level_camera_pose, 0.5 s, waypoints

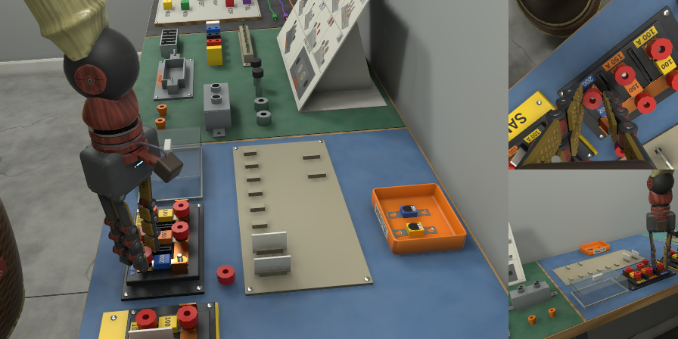R -181 528 572, 0 100 0, 52 0 85, 27. Camera 583, -2 57 82, 100 4 0
R455632393500600500552500585027

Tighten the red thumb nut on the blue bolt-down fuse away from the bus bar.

R455632393500600500562500578019
